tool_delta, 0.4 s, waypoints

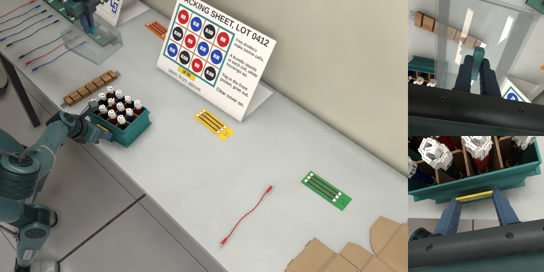R -335 1086 876, 34 79 51, 82 2 -57, 49. L -392 910 1190, 1 100 0, 57 -1 82, 13. Base. Camera 1132, 0 78 62, 100 0 0

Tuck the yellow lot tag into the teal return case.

R497499506498495499489 L500500500500500500487
